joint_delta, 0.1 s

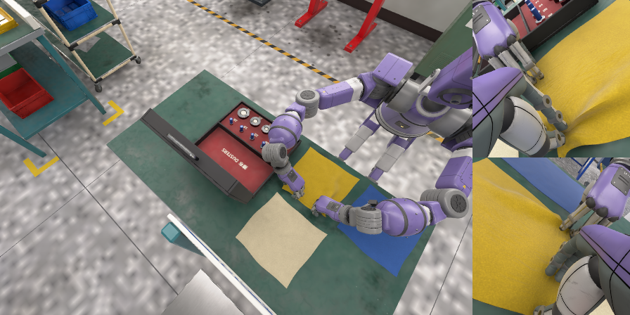R joints 117 40 -72 55 115 -87 -75, 620 -218 16, 0 3 -100, 0 100 3, 41, tips 15 19 124, 21 74 125, 4 74 125, -13 75 122. L joints 118 7 -71 51 100 -73 -50, 622 -75 16, 0 0 -100, 0 100 0, 0, tips 18 -37 124, 27 -49 125, 3 -44 124, -12 -47 122. Torso joints 265. Base. Camera 1004 -182 919, -33 -30 -89, -66 76 -1

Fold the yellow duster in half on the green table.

R496497500494498502495501t500500500i500500500m500500500r500500500 L495500498498498501496500t500477490i493512494m501505497 B500500500
